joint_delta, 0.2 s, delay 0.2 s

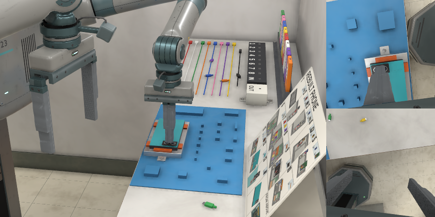R joints 120 54 -93 106 -66 106 -125, 523 -324 314, 0 0 -100, 0 -100 0, 128. L joints 106 35 -114 121 93 -71 9, 504 148 51, 0 0 -100, -96 -28 0, 0. Torso joints 620. Base. Camera 1047 -1011 768, -39 81 -44, 90 43 -1

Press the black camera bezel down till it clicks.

L489497496498487506504500 B500500500
